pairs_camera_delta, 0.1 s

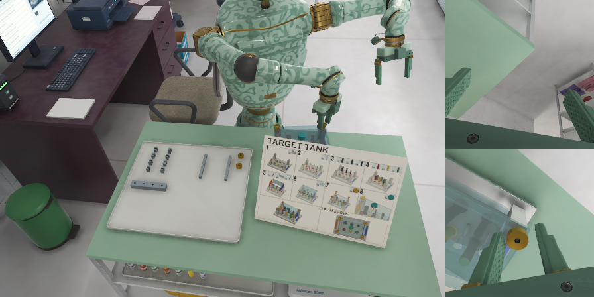R 388 -97 1341, 8 68 73, 76 -52 40, 36. L 639 -265 1310, 18 89 41, 96 -26 14, 110. Base. Camera 1056, -8 -68 -73

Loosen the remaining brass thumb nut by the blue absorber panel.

R: position x=+0 y=+0 z=-1 rotation rx=+2.1 ry=+17.3 rz=+18.6 | L: position x=+0 y=+0 z=+0 | base forward=+0 left=+0 turn_left=+0.0
